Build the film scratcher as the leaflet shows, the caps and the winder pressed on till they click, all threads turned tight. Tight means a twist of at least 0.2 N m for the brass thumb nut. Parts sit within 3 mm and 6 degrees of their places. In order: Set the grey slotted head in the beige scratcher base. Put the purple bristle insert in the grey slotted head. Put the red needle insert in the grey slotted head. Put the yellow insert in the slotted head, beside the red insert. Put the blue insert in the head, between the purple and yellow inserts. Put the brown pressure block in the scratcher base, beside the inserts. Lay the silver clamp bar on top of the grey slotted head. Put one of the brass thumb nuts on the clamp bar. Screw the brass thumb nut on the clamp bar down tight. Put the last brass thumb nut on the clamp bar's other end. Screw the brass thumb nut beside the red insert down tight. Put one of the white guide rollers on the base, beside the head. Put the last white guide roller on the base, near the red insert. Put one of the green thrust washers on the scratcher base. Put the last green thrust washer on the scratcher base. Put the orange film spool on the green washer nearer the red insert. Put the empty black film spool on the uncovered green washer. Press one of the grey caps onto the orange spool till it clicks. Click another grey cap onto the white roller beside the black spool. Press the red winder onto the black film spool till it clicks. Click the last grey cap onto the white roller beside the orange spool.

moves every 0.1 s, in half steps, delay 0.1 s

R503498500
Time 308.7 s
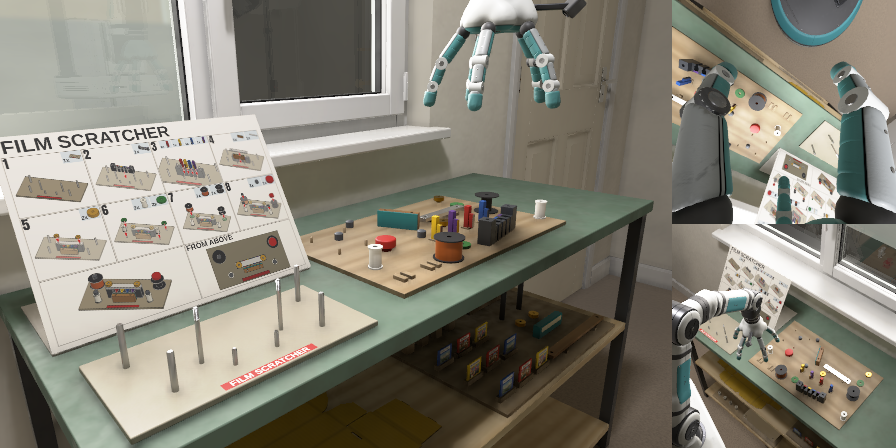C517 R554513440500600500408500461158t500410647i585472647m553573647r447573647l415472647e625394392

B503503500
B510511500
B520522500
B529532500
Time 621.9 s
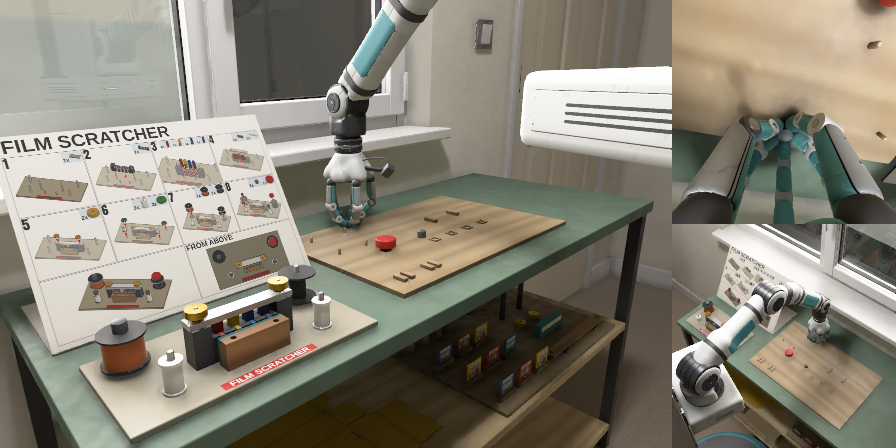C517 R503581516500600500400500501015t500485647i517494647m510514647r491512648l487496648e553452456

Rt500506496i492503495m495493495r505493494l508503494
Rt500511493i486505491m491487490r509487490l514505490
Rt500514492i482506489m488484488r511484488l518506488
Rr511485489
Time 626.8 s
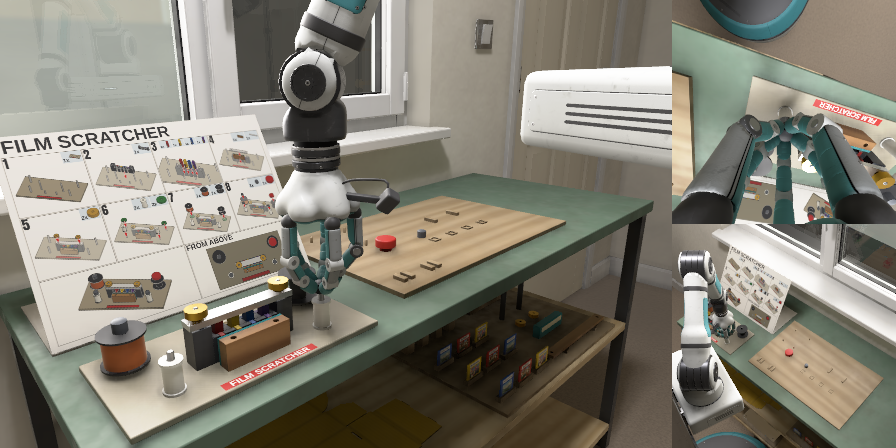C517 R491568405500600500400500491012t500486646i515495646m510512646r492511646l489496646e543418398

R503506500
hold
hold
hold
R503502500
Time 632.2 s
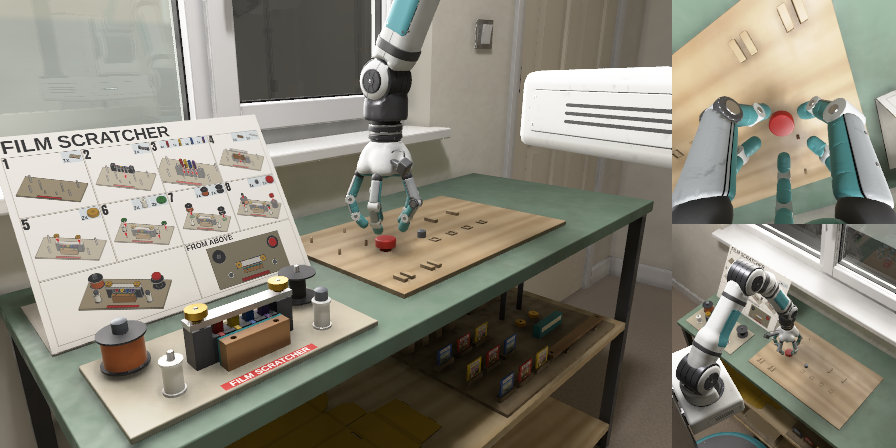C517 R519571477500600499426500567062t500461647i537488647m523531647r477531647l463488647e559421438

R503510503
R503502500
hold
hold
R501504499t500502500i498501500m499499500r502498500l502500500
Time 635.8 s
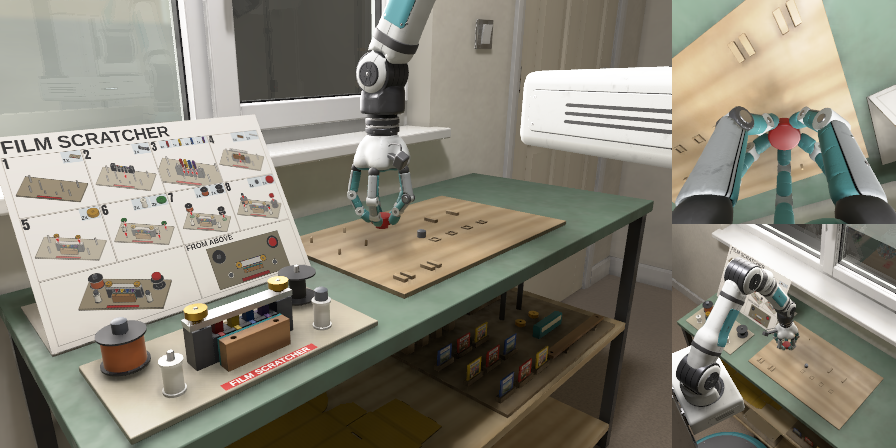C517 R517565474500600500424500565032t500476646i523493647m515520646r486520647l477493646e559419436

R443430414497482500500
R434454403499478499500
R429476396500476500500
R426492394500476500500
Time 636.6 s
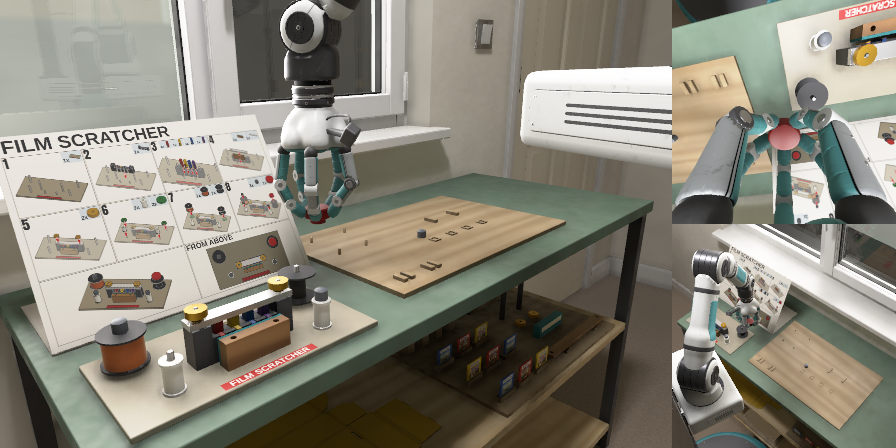C517 R488552433500600501408500539032t500476646i523493647m515520646r486520647l477493646e552412411

R468526452499490501500
R484540473499494501500
R497546489
R500538497
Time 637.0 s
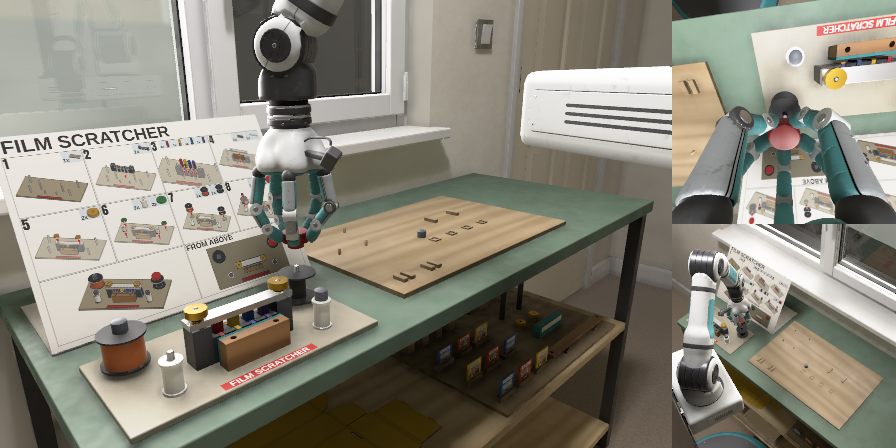C517 R481559424500600500405500533032t500476646i523493647m515520646r486520647l477493646e545417407

R501522499
R503510500
hold
hold
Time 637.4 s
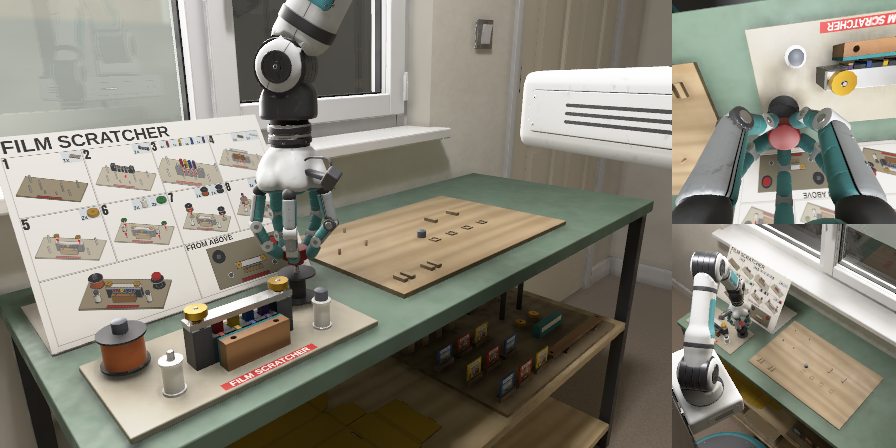C517 R481564424500600500405500533032t500476646i523493647m515520646r486520647l477493646e542420408

hold
R501500499
R503502497
R504504498
R503504500
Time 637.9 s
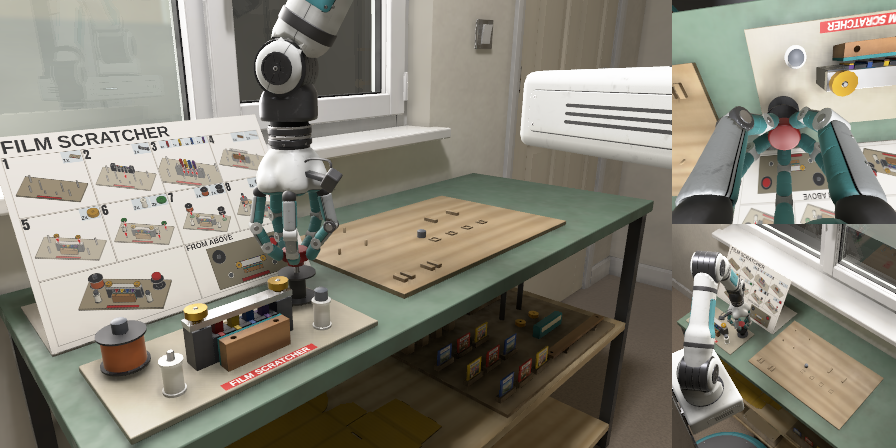C517 R481564424500600500405500533032t500476646i523493647m515520646r486520647l477493646e542421408

R503506500
R501506499
hold
hold
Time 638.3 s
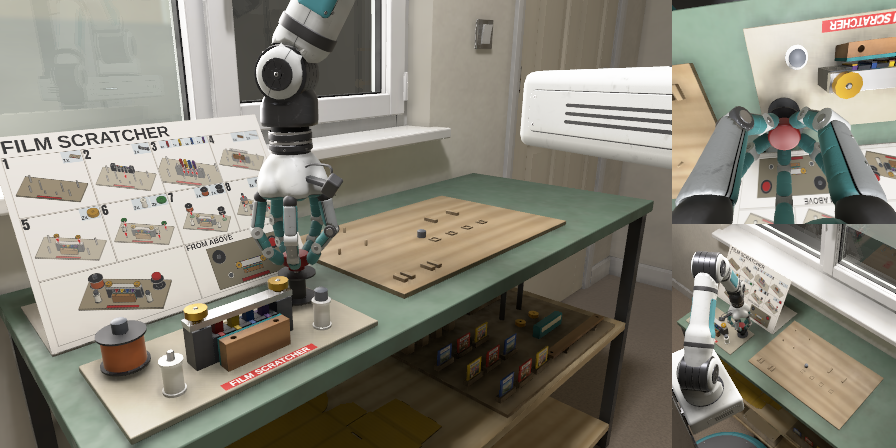C517 R481566424500600500405500533032t500476646i523493647m515520646r486520647l477493646e541422408

R503498500
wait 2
R501500499
R501504499
R501506499
R503506500t500517491i477506487m487482488r513479487l522506488
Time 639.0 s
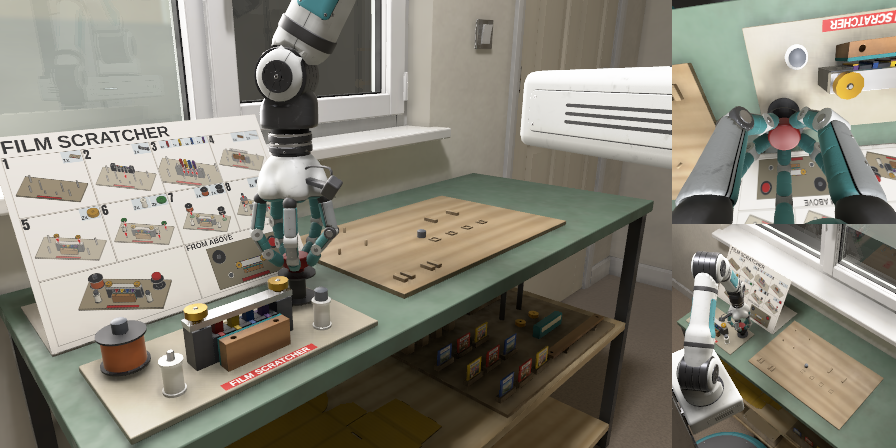C517 R481567424500600500405500533032t500476646i523493647m515520646r486520647l477493646e541422408

R503508500
R503510500
R503514500
R503516500
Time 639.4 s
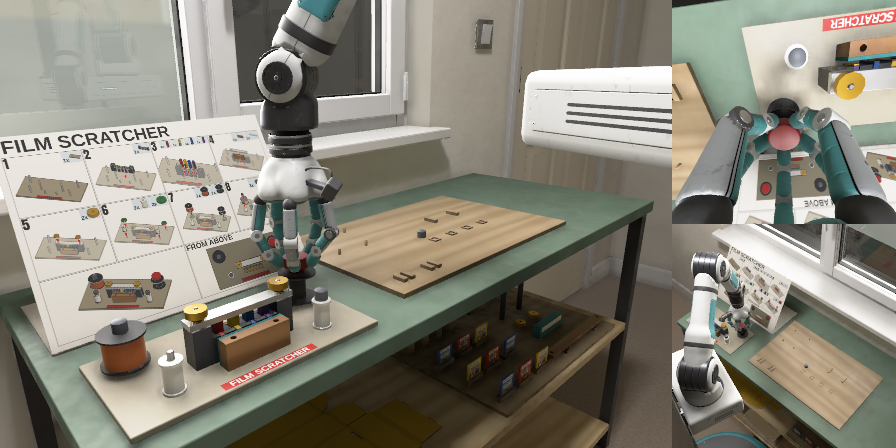C517 R481567424499600500405499533032t500476646i523492646m514519646r486519647l477493646e541422408

R504518498t500516492i477508487r515480487l523507487
R504520498
hold
hold
R503510500
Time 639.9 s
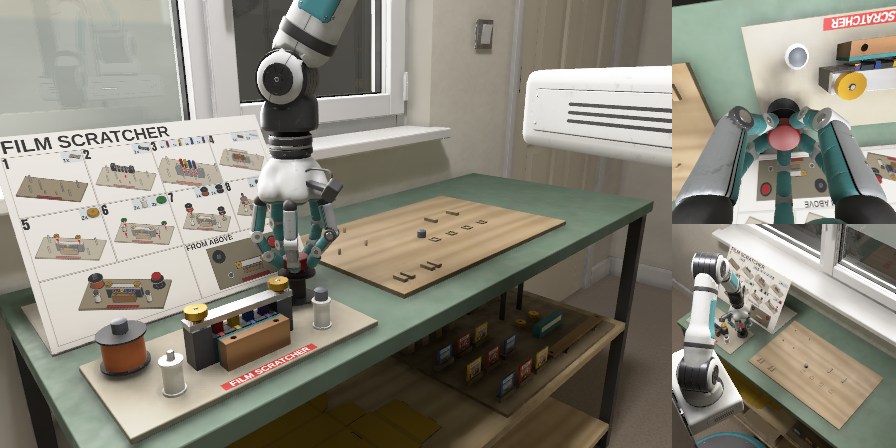C517 R481567424499600500405499533032t500476646i523492646m514519646r486519646l477493646e540423408

R503500500
R503494500
R504492498
R503490500
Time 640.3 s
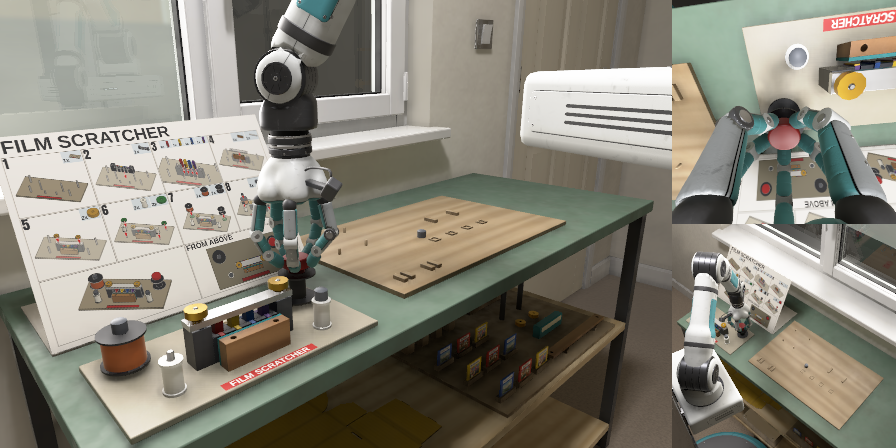C517 R481567424500600500405500533032t500476646i523493646m514519646r486519647l477493646e541422408

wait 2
R501494499t500508496i488504494m493491495r508489494l512504494
R501496499t500500499i499500500m500499500r500499500l501500500
Rt500499500i501500500m500501500r500501500l499500500
Rm500501500r500501500
R504492498t500500499i500500499m500501499r500501499l500500499
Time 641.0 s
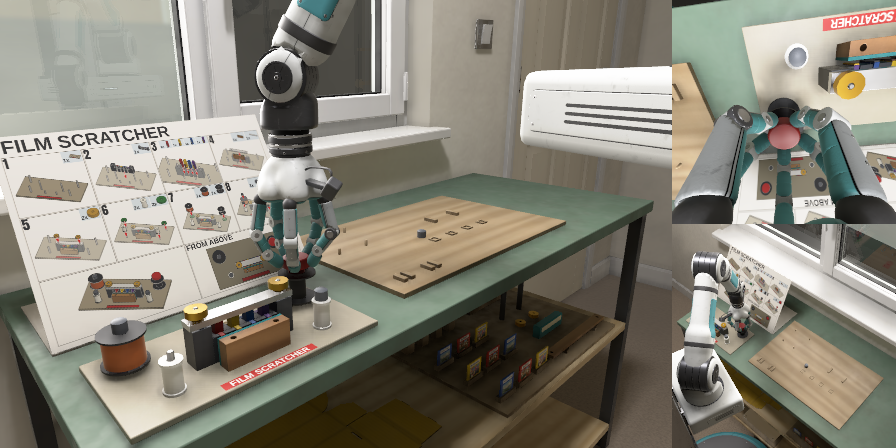C517 R481567424500600500405500533035t500474647i525492647m515521647r485521648l476492647e541422408

R503484500t500499499i501500499m501501499l500500499
R503480500t500495499i505499499m503504499r497504499l496499499
R504482498t500493501i507498500m504505501r495506500l493498500
R504490498i505498500m503504501r496505500
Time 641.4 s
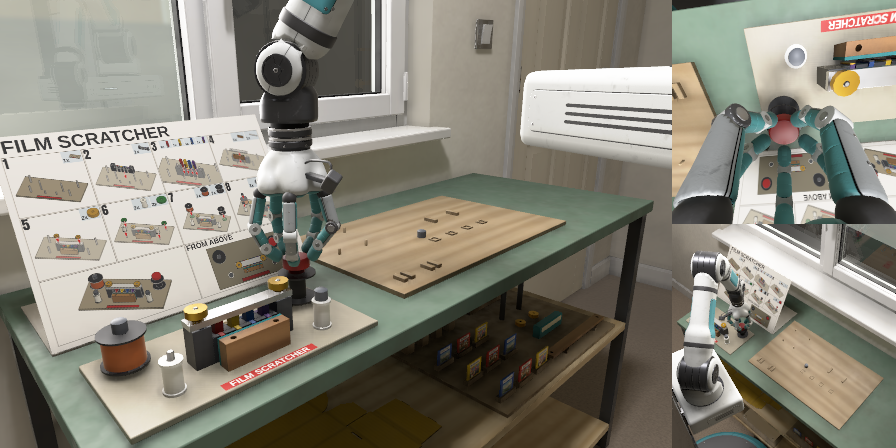C517 R481564424499600500405499533039t500473646i526492646m516522646r485522647l475492646e542420408

R501496499
Rt500499500
hold
R503496500t500503500i499500500m499499500r501498500l502500500
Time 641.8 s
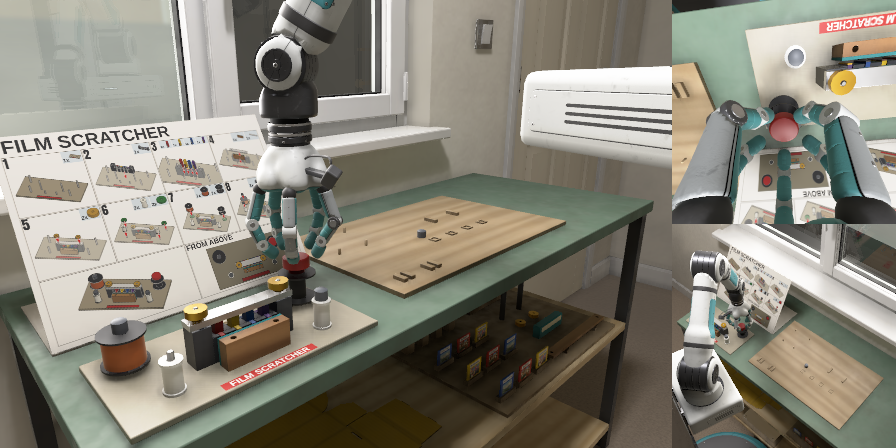C517 R481563424500600500405500533049t500467647i531490646m519526647r481527647l469490647e543420408

R504484501t500501500i499500500r500499500l501500500
R506470503t500505498i494502498m496494498r504494498l507502498
R516458515500498500500t500502500i499500500m499499500r501499500l501500500
R529454531t500501500m500499500r501499500l501500500
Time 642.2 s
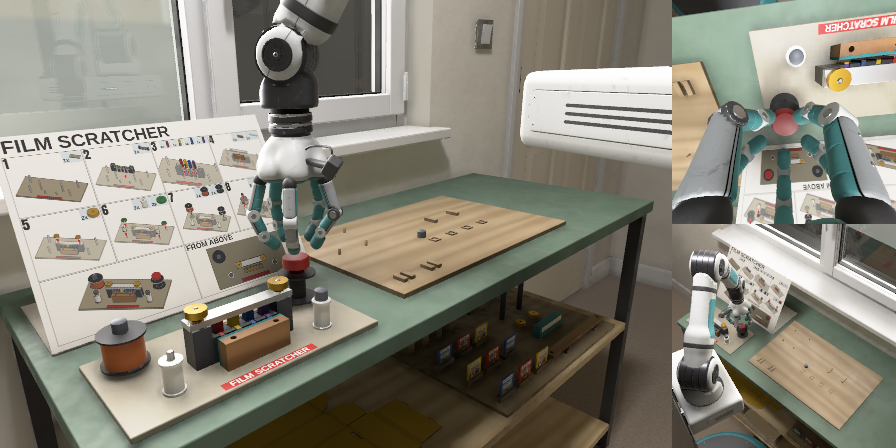C517 R482559425500600500405500532043t500470646i528491646m517523646r483524646l472491646e544418408

R544466553500496500500t500506498i493503497m495494497r505493497l508502497
R559486569500494500500t500500501i500500501m500500501r500500501l500500501
R571496585500492500500t500501500i498501500m499498500r501498500l502501500
R580498596501492499500t500497501i503499502m502503502r498503502l496499502
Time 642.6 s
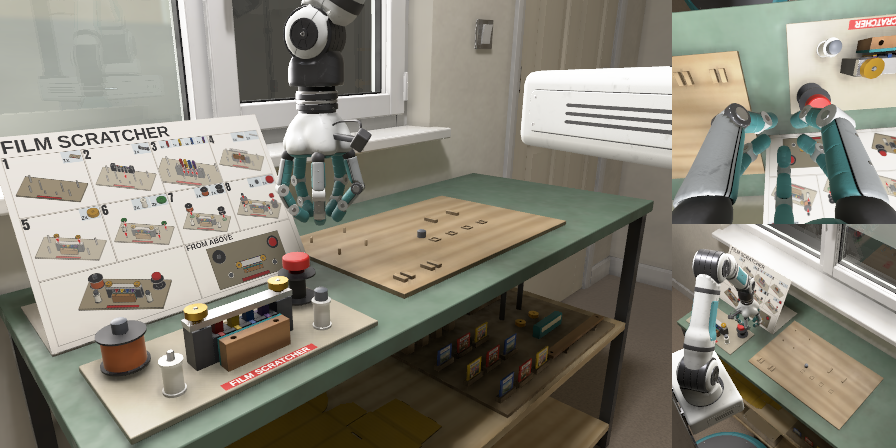C517 R492554437499600500404499529037t500473646i526492645m515521646r485521646l475492645e552412412

R585498600501492499500
R585498600500492500500
R585500600500490500500l499500500
R585504600501490499500
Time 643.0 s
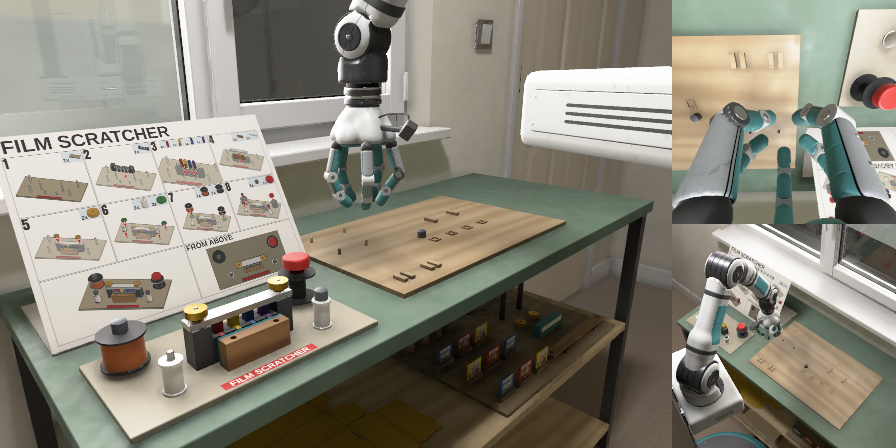C517 R510554459499600499403499522041t500471646i528491646m517523647r483523647l472491647e560410423

R585518600501492499500
R582534600503492500500
R577554593503492500500
R571568585501492499500
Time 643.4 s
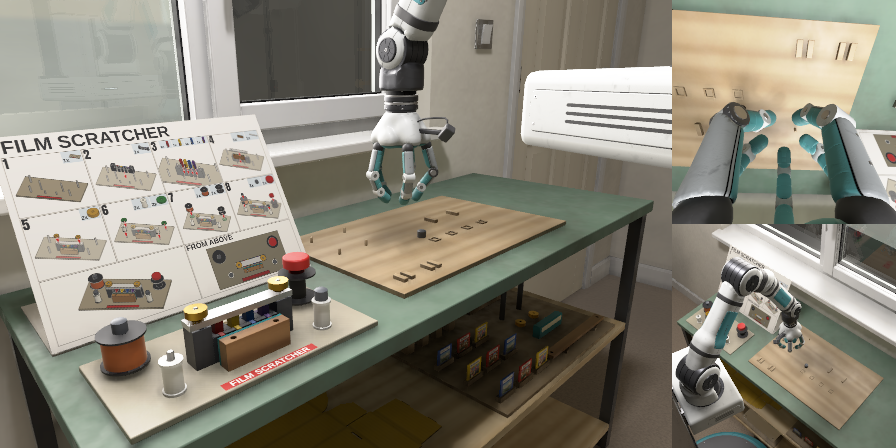C517 R528559481499600499401499516041t500471646i528491646m517523647r483523647l472491646e567413435

R558568568501494499500
R542560549
R524542527503498500500
R512526513
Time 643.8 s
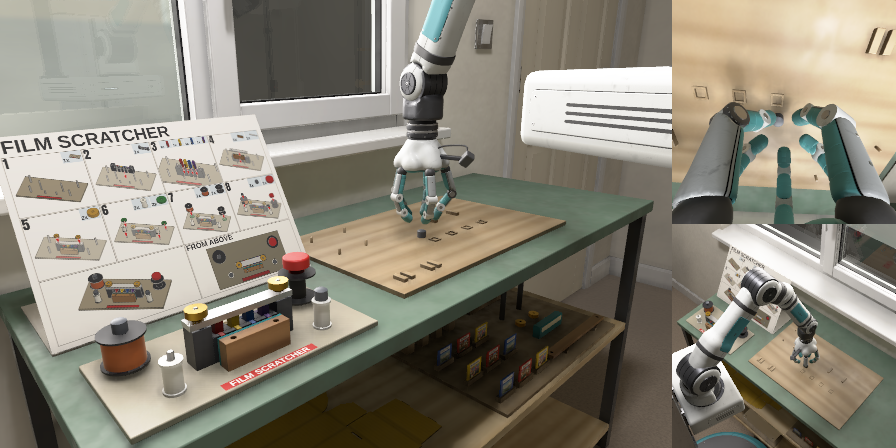C517 R539573495500600499401500512041t500471646i528491646m517523647r483523647l472491646e569423449

R506510503
hold
hold
R500504500t500501500i499500500m499498500r501498500l501500500
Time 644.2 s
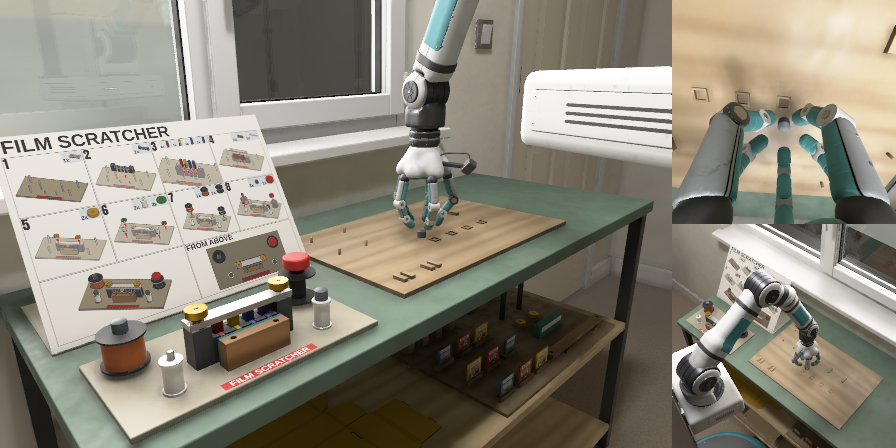C517 R540576496500600500401500512041t500471646i528491646m517523647r483523647l472491646e569426451

R500510500t500504500i496501500m497496500r503496500l504501500
R501516499m497496500r503496500
R503518500t500504500i495502500m497496500r503495500l504501500
R503516500t500504500i495502500m497495500r503495500l505501500
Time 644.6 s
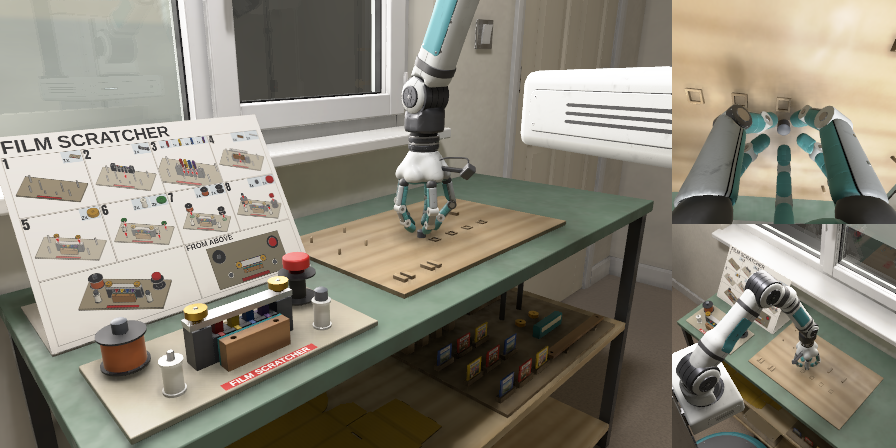C517 R540579496500600500401500512033t500475646i525492647m514520647r486520647l475492647e568427452

R501510499t500504500i495502500m497495500r503495500l505502500
R501504499t500504501i495502500m497495500r504495500l505502500
Rt500504501i495501500m496495500r504495500l505502500
Rt500505500i495501500m496495500r504495500l505502500
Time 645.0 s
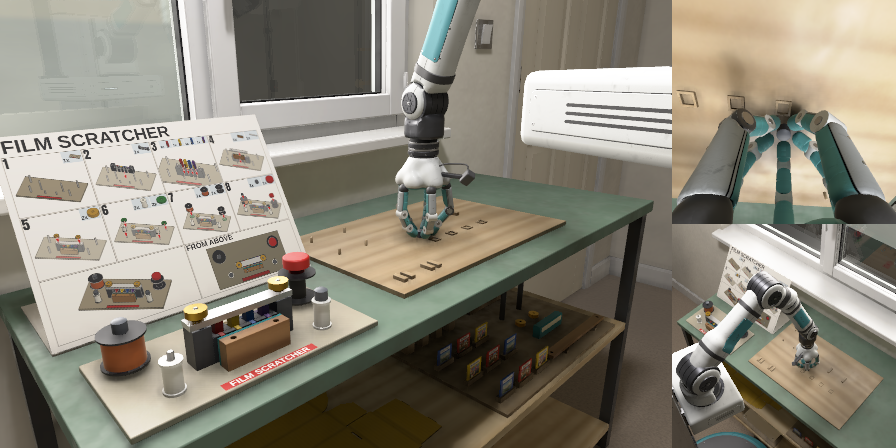C517 R539581496500600500401500512022t500479647i519494647m511514647r489514647l481494647e567429453

Rt500506500i495502500m496495500r504495500l505502500
Rt500506500i495502500m496495500r504495500l505502500
Rt500501500i499501500m499499499r501499499l506502500
Rt500505497i494502497m495494496r505494496l505501497
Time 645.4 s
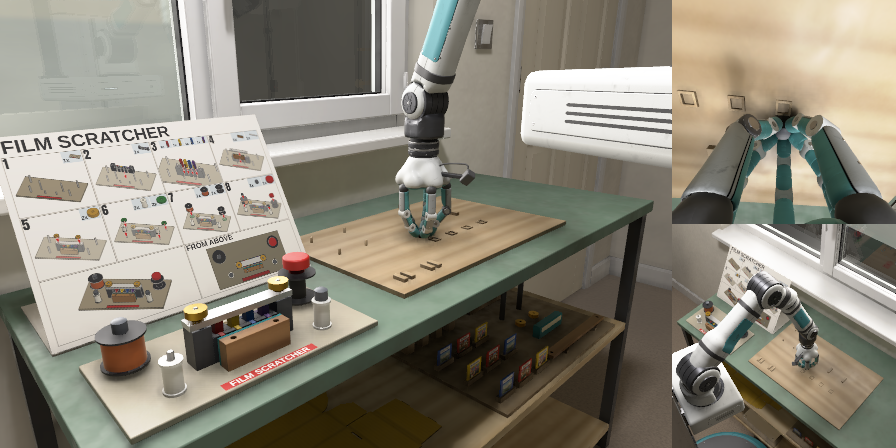C517 R540581496500600500401500512014t500483648i515495648m508511649r492511649l485495648e567429453

Rt500510494i487504492m491488491r509488491l512503492
Rt500515492i481506488m487483487r512483487l517505488
Rt500514492i481506488m488483487r512483487
R504496498
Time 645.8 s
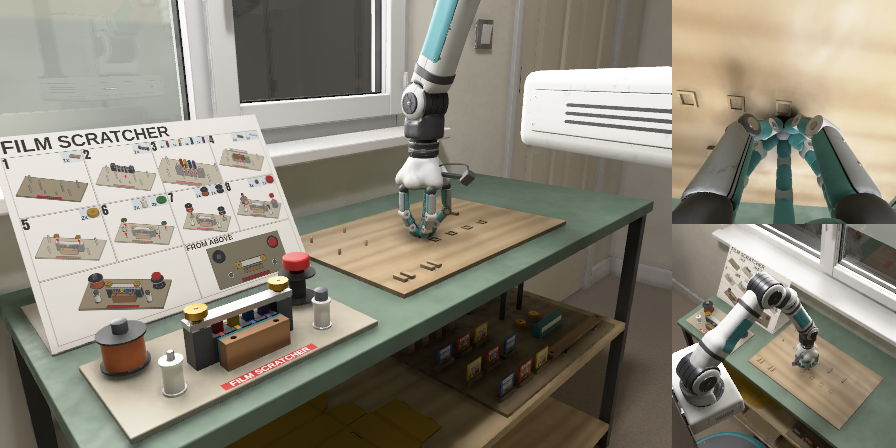C517 R540581496500600500401500512011t500484647i514496647m507510647r493510647l486496646e567430453

R504492498
R501484499t500514492
R500478500
R500476500
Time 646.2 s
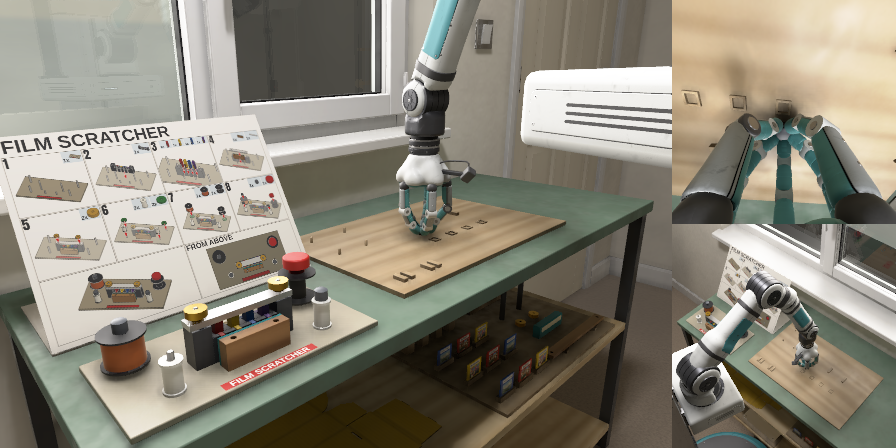C517 R540579495500600500401500512011t500484647i514496647m507510647r493510647l486496646e568428452

R503478500
R503486500
hold
R501498499
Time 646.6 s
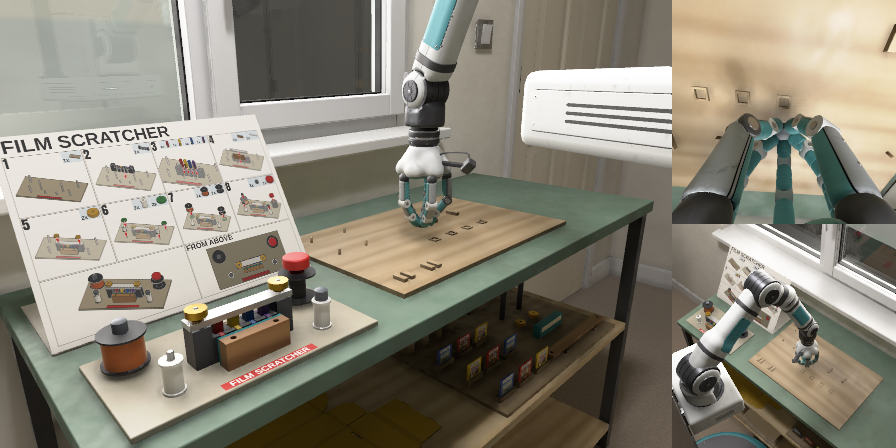C517 R540575496500600500401500512011t500484647i514496647m507510647r493510647l486496646e569426451

hold
R503496497
R498484493
R491468484500502500500i481504489m490483488r511484488l516506490
R477440463500504500500
R464418444500504500500
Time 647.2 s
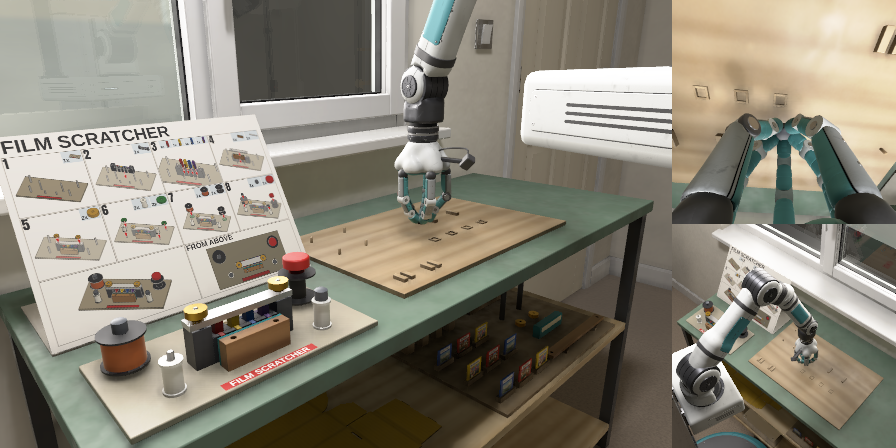C517 R538572494500600500401500512011t500484647i514496647m507510647r493510647l486496646e569423449

R449414422500506500500
R437428406499510501500
R429454396499510501500
R427476392499510499500
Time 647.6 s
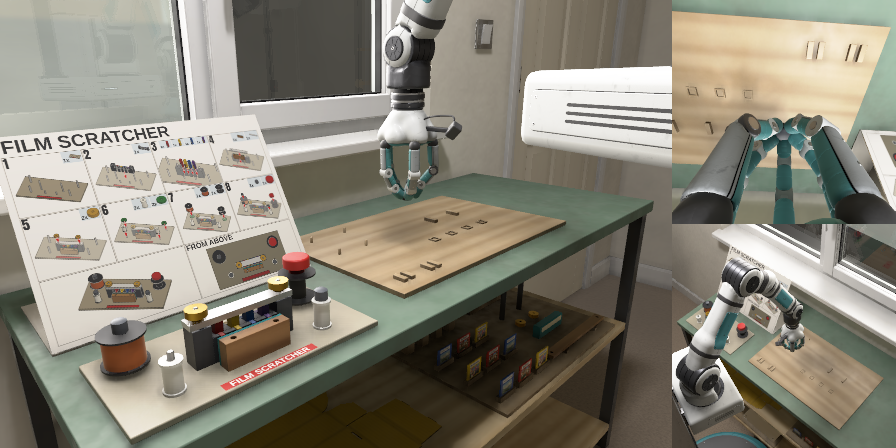C517 R527555478500600501402500517011t500484647i514495647m508510647r493510647l486496646e568410433

R426490391499510499500
R425498392499510501500
R426500391499510501500
R424498390499510501500
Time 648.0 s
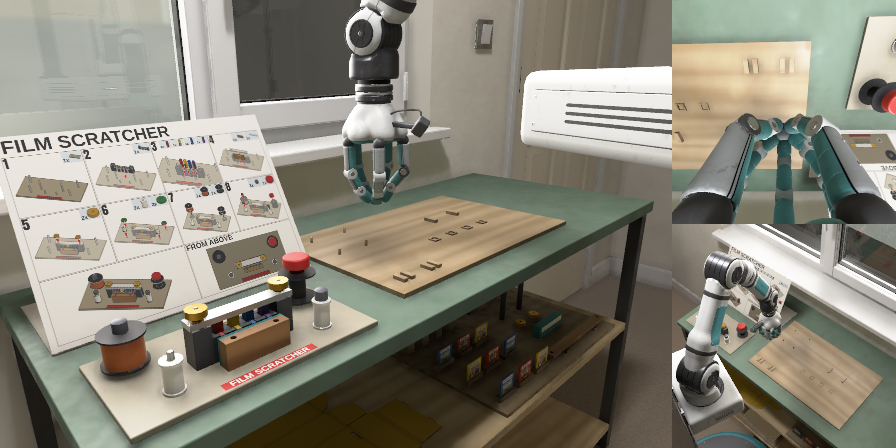C517 R511552455500600501403500525011t500484647i514495647m508510647r493510647l486496646e562408421

R424498390499510501500i481505488r510484488l516504490
R426500391499512501500
R425500392499512501500
R425500392499510501500
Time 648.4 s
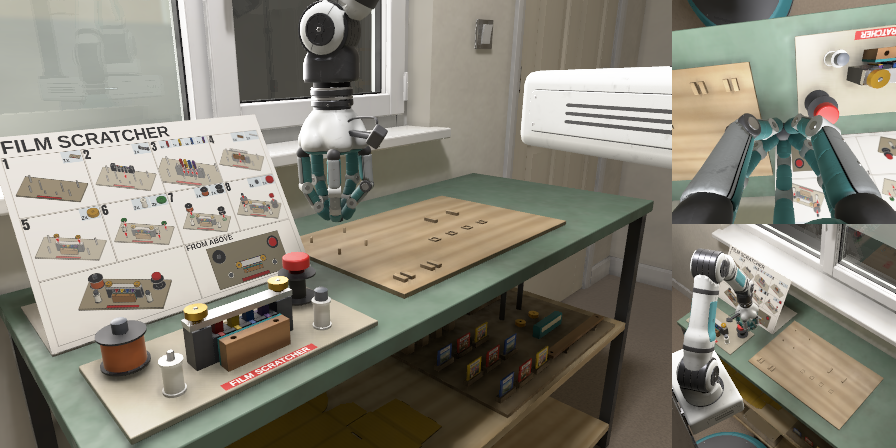C517 R494552431500600501406500533011t500484647i514495647m508510647r493510647l486496646e554410409

R426500391499510501500
R426498391499510501500
R426498391499510501500
R426498391499510501500
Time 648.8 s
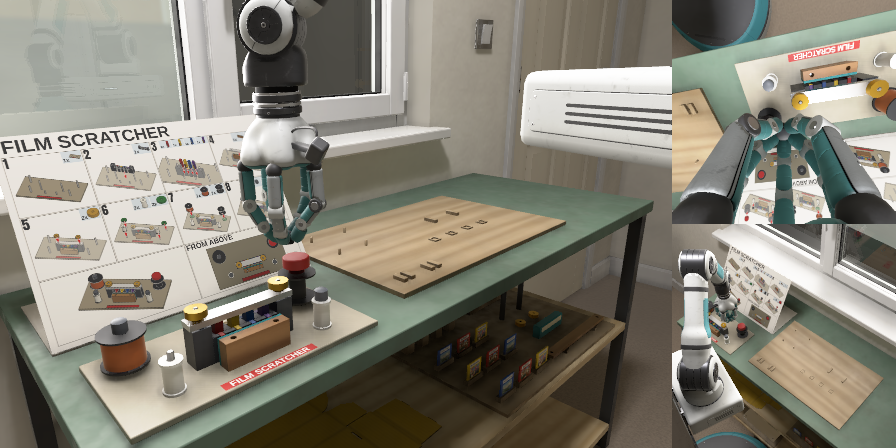C517 R477553407500600501408500540011t500484647i514495647m508510647r493510647l486496646e546414398

R426500391499510501500
R428500395499510501500
R435502407499508501500
R446506422499506501500
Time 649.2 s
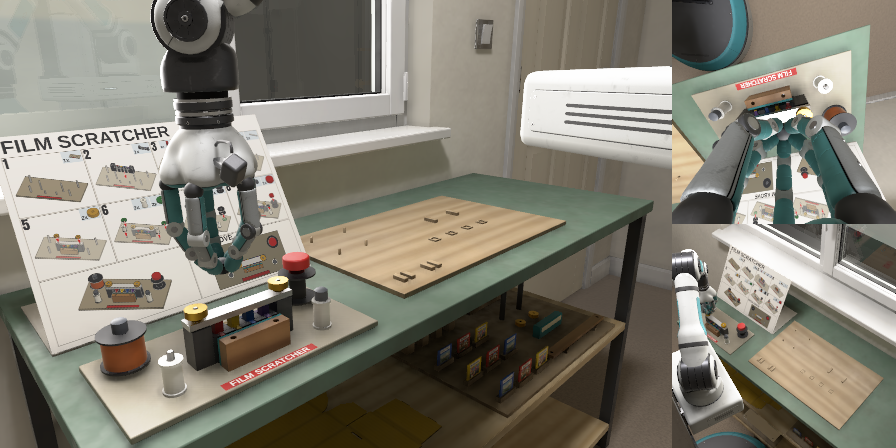C517 R461553384500600501412500547011t500484647i514495647m508510647r493510647l486496646e538423387

R463520443499506501500
R477536463t501515491r510484489
R489550482499502501500
R497554495
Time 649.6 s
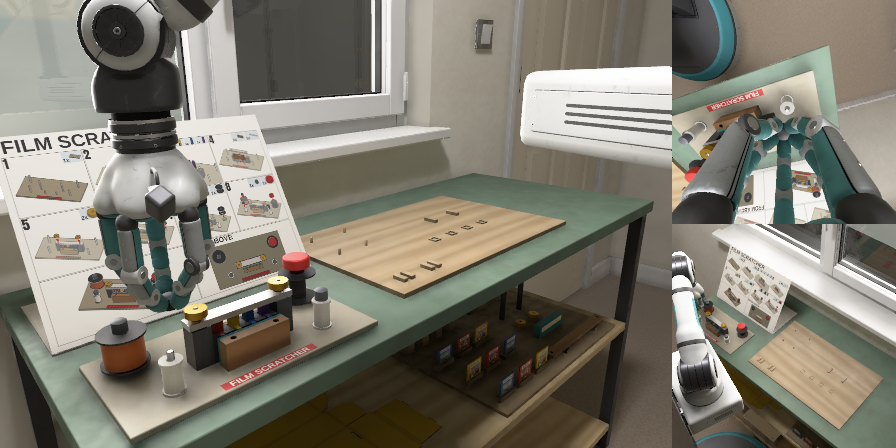C517 R451557371500600501414500551011t500484647i514495647m508510647r493510647l486496646e532432381

R501540501
R501524501
R504510501
hold
